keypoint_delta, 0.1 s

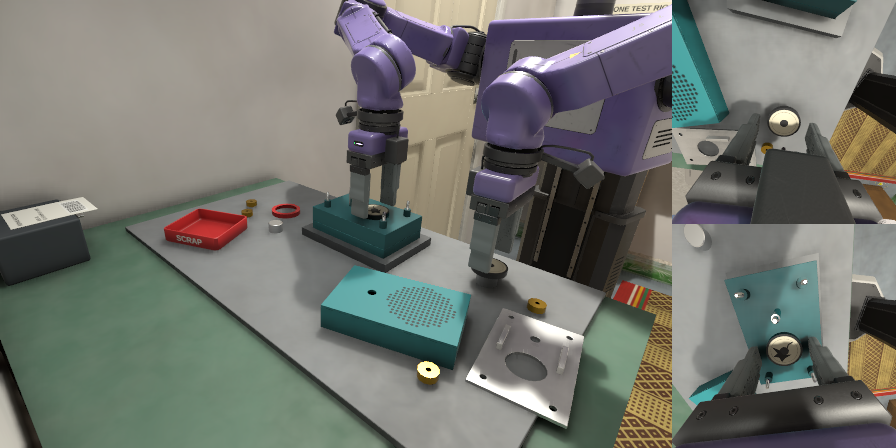R 69 240 607, 0 100 0, 68 0 73, 66. L 226 264 487, 1 100 0, 68 -1 73, 66. Base. Camera 325, 1 42 91, 100 -2 0

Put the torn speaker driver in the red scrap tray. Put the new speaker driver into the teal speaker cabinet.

R500505501500501499501501498 L501514500499501500499500500 B500500500
